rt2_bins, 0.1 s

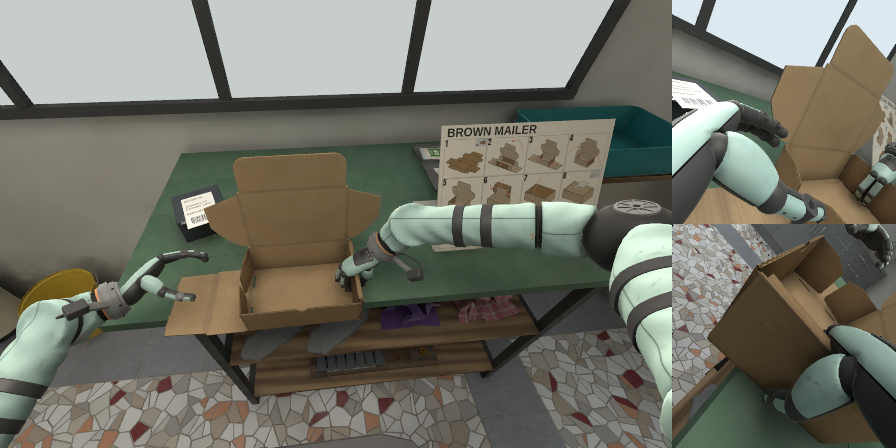R 454 -89 854, 0 0 -100, 0 100 0, 4, tips 14 32 103, 18 48 104, 3 49 104. L 443 214 959, -7 -97 -24, -99 10 -13, 69, tips 13 1 105, 18 -80 106, 4 -80 106. Base. Head -6 41. Camera 118 -7 1412, 69 -8 -72, -11 -99 1

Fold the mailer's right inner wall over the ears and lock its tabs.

0 128 128 128 128 128 128 255 128 126 129 128 129 129 128 130 128 126 134 131 140 126 122 37 128 128 128 128 128 128 128 128 128 128 128 128 128 128
